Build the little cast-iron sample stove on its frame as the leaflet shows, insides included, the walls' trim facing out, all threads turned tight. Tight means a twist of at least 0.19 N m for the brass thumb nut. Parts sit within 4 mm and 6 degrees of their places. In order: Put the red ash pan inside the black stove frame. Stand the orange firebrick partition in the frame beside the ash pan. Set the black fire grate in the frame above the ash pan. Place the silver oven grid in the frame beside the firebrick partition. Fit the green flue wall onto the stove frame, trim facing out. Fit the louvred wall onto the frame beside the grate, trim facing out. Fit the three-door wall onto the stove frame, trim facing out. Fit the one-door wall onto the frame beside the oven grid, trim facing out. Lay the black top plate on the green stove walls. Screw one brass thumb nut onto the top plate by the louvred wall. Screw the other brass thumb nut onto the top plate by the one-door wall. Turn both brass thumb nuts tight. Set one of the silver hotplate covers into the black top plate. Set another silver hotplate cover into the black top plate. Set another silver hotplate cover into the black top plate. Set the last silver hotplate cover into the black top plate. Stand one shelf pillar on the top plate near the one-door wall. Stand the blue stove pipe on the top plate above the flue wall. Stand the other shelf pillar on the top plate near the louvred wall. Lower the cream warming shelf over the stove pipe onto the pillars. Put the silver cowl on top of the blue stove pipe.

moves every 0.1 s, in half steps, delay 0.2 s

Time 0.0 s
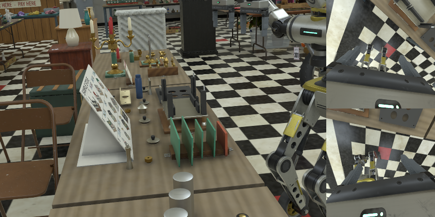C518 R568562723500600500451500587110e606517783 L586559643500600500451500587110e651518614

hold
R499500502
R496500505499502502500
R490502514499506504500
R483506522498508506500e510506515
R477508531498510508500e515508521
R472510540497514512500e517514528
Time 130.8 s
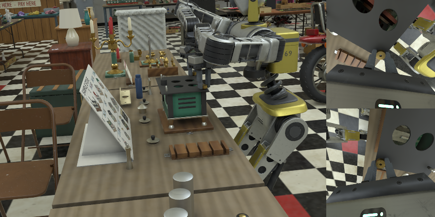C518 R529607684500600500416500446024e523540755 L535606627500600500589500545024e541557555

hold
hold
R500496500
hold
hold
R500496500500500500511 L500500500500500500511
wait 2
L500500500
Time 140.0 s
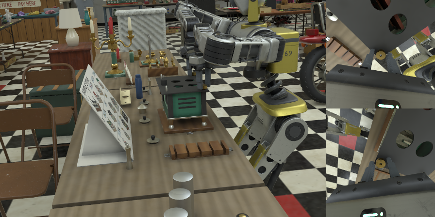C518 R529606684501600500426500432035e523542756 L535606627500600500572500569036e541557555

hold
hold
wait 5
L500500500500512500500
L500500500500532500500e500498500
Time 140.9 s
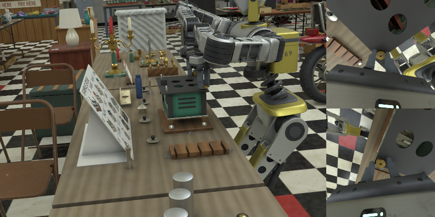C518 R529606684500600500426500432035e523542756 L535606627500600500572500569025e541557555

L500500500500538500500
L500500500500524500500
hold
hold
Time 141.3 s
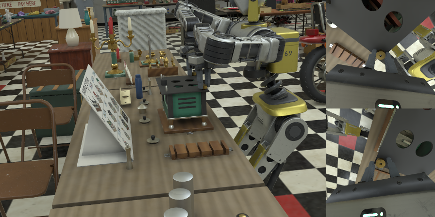C518 R529606684500600500426500432035e523542756 L535606627500600500582500557025e541556555

L500500500500524500500
L500500500500542500500
L500500500500532500500
hold
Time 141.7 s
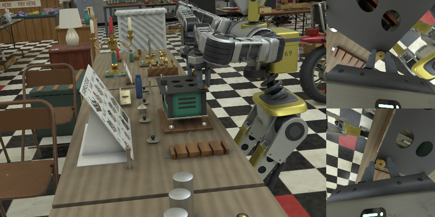C518 R529606684501600500426500432035e523542756 L535606627500600500587500549025e541557555

hold
L500500500500500500511
hold
hold
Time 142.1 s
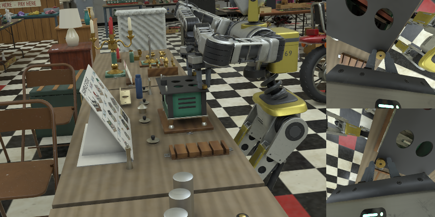C518 R529606684501600500426500432035e523542756 L535606627500600500593500536024e541558555

hold
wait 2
R500476500 L500478500
R496456501 L497456497500496500500
R475458514 L476456483500484500500
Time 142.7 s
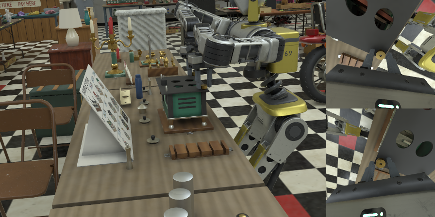C518 R529606684501600500426500432035e523542756 L535606627500600500593500536035e541558555

R450480530500498500497 L449474467500468500497
R426514544500496500500 L423498454500452500500e526502474
R411542550500494500500 L410520444500440500500
R405556552500492500500e510540530 L407532437500436500500
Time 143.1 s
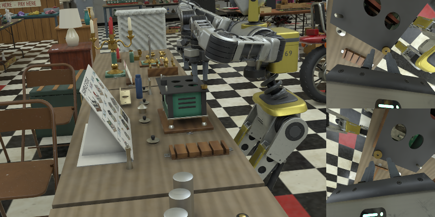C518 R525599686500600500427500432035e526541759 L532599624500600500590500543033e543555553

R405562552501492502500 L410538436498436499500
R405564551501492502500 L413546441498436501500
R404566548499492502500 L415556447499438502500
R404568546500492500500 L421572455499440502500
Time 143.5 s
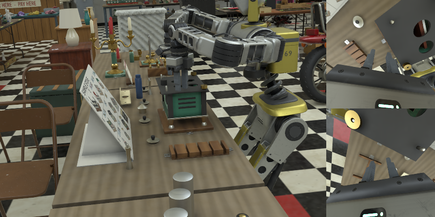C518 R506608697501600499430500429032e528550766 L513603612501600501563499577032e547558549

R407568545501492502500 L429584464498442501500
R411562544501494502500 L437588472498448501500
R418554542499494502500 L446584477499454502500
R437540532499494502500 L461566485499466502500e483522516
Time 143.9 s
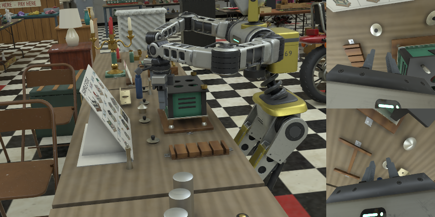C518 R484624709501600500435501424032e526558766 L493618601501600500517500599032e545565551

R457528521e489506487 L474544491499478502500
R476514510 L485520496501488502500
hold
R498500499 L499502502
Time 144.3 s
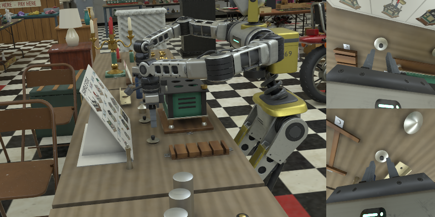C518 R471633716501600500437500422032e523562763 L485632597501600500492501600032e541570554

R500500500
hold
hold
hold
R500516500
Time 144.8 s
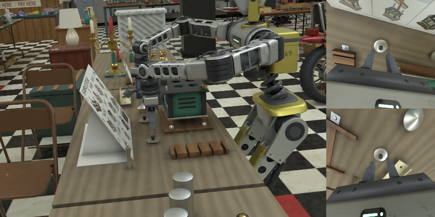C518 R469634717500600500437500422032e523562762 L484634597500600500489500599032e541570554

R500532500500498500500
R500542500
R500544500
R500540500
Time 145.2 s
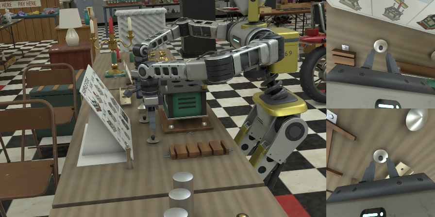C518 R469638717500600500438500421032e522563762 L484634597500600500489500599032e541570554

R500532500
R500516500
R500506500
hold
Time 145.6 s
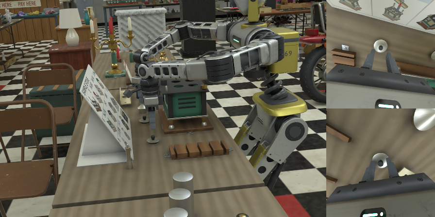C518 R469646717500600500438500421032e521567761 L484634597500600500489500599032e541570554

R500500500500500500468
hold
hold
hold
hold
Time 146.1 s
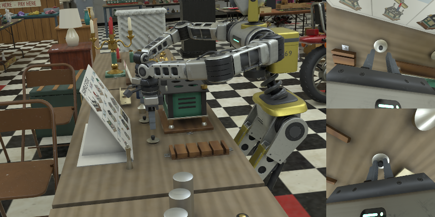C518 R469646717500600500438500421013e521567761 L484634597500600500489500599032e541570554

hold
R500474500
R503446497
R516426480
R531416463
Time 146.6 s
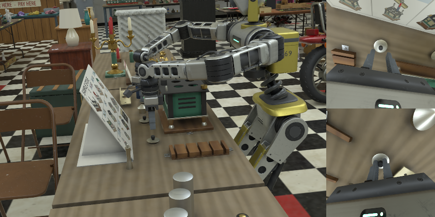C518 R469643717500600500438500421013e522566761 L484634597500600500489500599032e541570554

R542406447
R546402438e499452489
R546402432e495448480
R546404432
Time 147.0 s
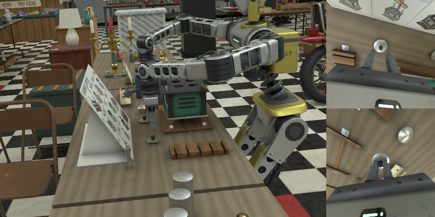C518 R476624708500600500438500421013e523559762 L484634597500600500489500599032e541570554

R548404430
R549408428
R556424418500502500500
R564446410
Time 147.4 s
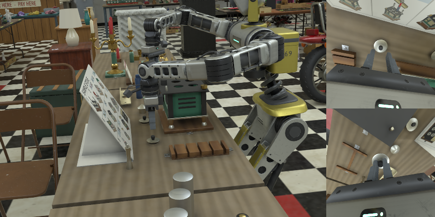C518 R486603693500600500438500421013e522548757 L484634597500600500489500599032e541570554

R572472406
R572496406e481472433
R562516420
R548528441
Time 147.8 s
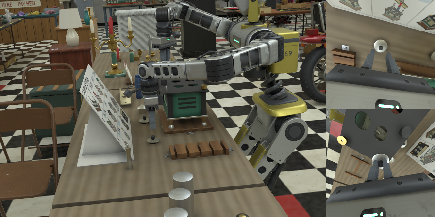C518 R500594674499600501437500422013e518540745 L484633597500600500489500599032e541570554

R525538470
R509540490
R501526498
R498510499
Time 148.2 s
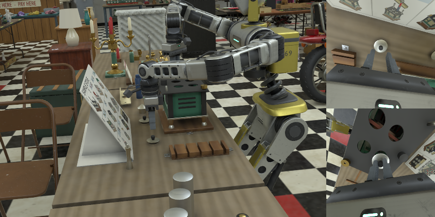C518 R508600663500600500437500422013e515539735 L484634597500600500489500599032e541570554

hold
hold
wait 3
R502508501 L500516500
R502516501 L498534499498500499500
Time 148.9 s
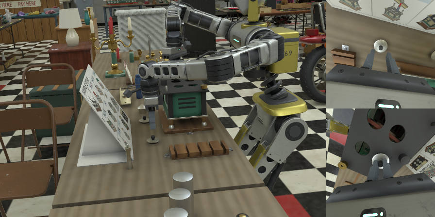C518 R508602663500600500437500422013e514540734 L484634597500600500489500599032e541570554

R500520500 L498544499
R499516502 L498544501
R502510501 L500540500
L500532500
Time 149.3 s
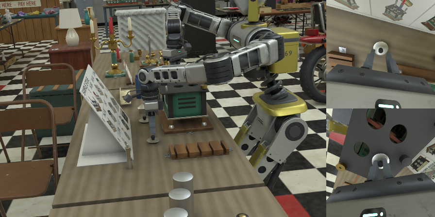C518 R508605663500600500437500422013e514542734 L483639597500600499489501599032e541573555

L500518500
hold
hold
L500500500500500500468
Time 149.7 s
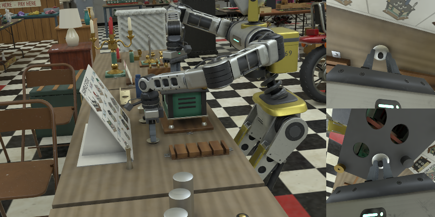C518 R509607663500600500437500422013e513542734 L483646597500600499489501599032e540576556

hold
hold
hold
hold
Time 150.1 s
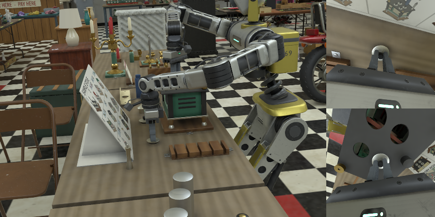C518 R509607663500600500437500422013e513542734 L483646597500600499489501599014e540576556

hold
R500500500498500499510
hold
hold
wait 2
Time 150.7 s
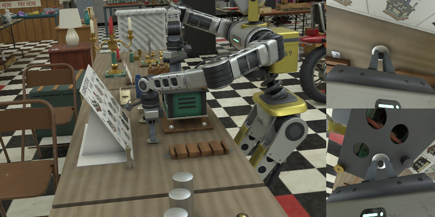C518 R509607663500600499437499422023e513542735 L483646597500600499489501599014e540576556

hold
R500476500 L502476501
R499454504 L502452501
R492446521 L506426502
R484454543501500498508 L513412506
R472484571 L518396509499500502500
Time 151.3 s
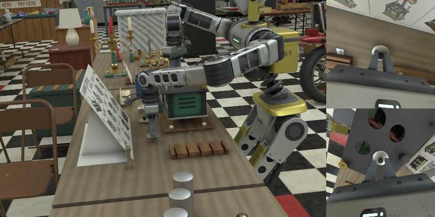C518 R508600664500600499437499422023e514540735 L484640597500600500489500599014e541574555

R463518596 L526388511
R458534609 L534386513
R457534611 L538394521500500500500
R457534611e543530576 L550416543
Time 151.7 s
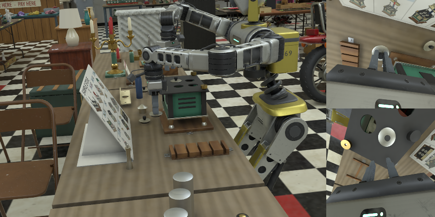C518 R502599681501600499437500422031e519542748 L488617599499600499489501599014e543565552

R457534611e545528569 L560442568e495466511
R457534611e546528560 L565464587
R457534611 L568478593
R456534608 L569484596502500499500
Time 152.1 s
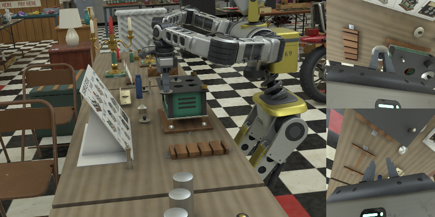C518 R493606705501600499437500422031e528549765 L500601610498600499489501599014e544557552

R456532608 L569484596
R456532608 L567484595501500498500
R455532610501498502500 L564486592
R455534610 L552500575501500498500e471478554
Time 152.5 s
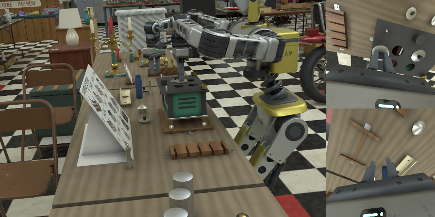C518 R483614728501600499437500422031e537556775 L515597630499600499489500599014e537552560

R456532608 L539516554
R456532608 L521530529502500499500
R456534606e495506496 L508534510
R461540595 L500524500
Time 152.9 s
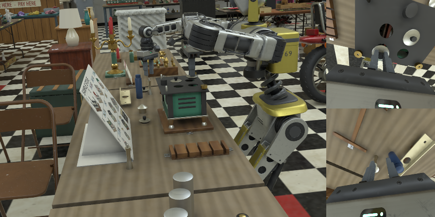C518 R474621752501600499438500422031e541560779 L525598644500600499489501599014e531548572

R467546580 L498510499
R478546558
R485536533
R492520514
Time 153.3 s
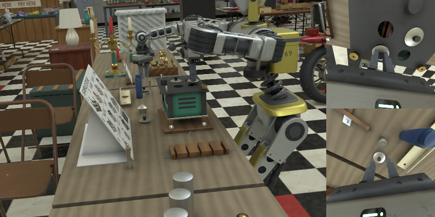C518 R467630772501600499438500422031e538563777 L526603645500600500489500599014e530551573

hold
hold
hold
hold
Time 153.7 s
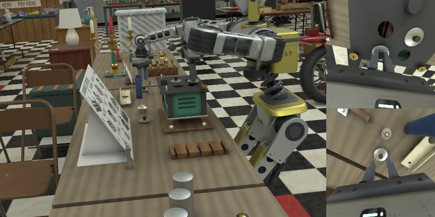C518 R466634775500600499438500422031e536565776 L526603645500600500489500599014e530551573

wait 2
R500516500 L500506500
R500532500 L500514500
R500542500 L500518500
R500544500502500501500 L500516500
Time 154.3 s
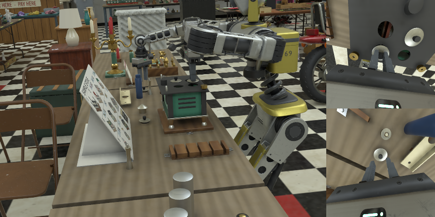C518 R466635775500600500438500422031e536565776 L526603645500600500489500599014e530551573

R500540500 L500510500
R500532500
R500518500
R500506500
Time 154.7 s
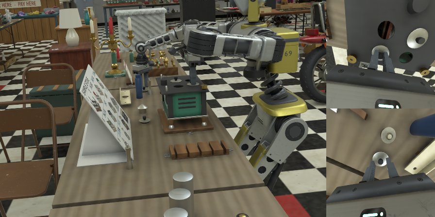C518 R466644775500600500438500422031e535568775 L526606645500600500489500599014e529553573

hold
R500498500500500500468
hold
hold
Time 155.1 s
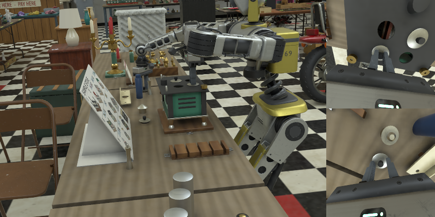C518 R466646775500600500438500422031e534569774 L526606645500600500489500599014e529553573

R500500500
hold
hold
L500500500500500500510
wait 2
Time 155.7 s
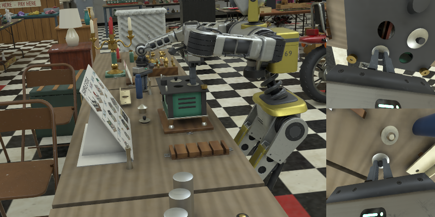C518 R466646775500600501438500422013e534569774 L526606645500600500489500599014e529553573

hold
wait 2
R500476500 L500474500
R501448498 L496448501501498498500
R505420489 L470442504501490498500
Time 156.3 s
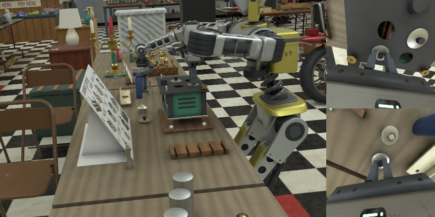C518 R466646775500600501438501422013e534569774 L526606645500600500489500599024e529553573

R512408478 L438454508500482500508
R522406456 L404474511500472500500
R535414433499502498500e527470516 L382492515501466498500
R545434413e525474513 L373508515501462498500
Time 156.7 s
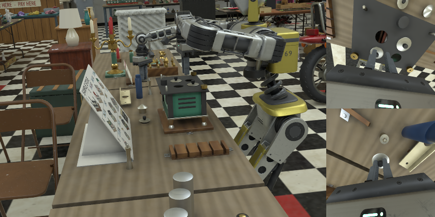C518 R467629772500600501438500422013e538564777 L516595646501600500479500598032e529548575

R552456400e518482509 L373518515501462498500
R556466393 L380538513501460496500
R557468391 L392562509504458495500
R557468391 L409588506505454495500
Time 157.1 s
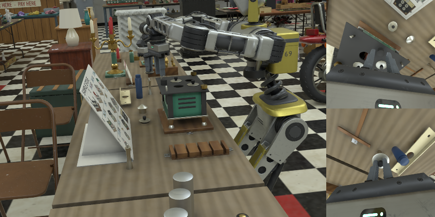C518 R476616755500600501437500422013e543559780 L493596649503600501456500590032e525550585

R558470389 L431606504508450494500
R558470389 L460614503510444494500
R558470389e470474475 L487612503510444494500
R558472389e462466465 L501590502507454496500
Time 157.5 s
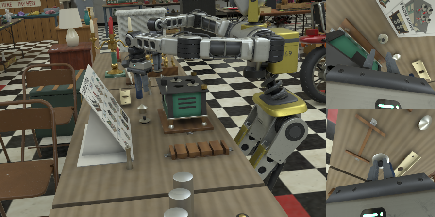C518 R489609729500600501437500422013e542556779 L472616651508599508425501566032e521560597

R558474389e458464457 L504562501506468500500
R559476390498500499500e454464448 L502532501504482501500
R560476388e451462437
R559478390e450462426 L500502500
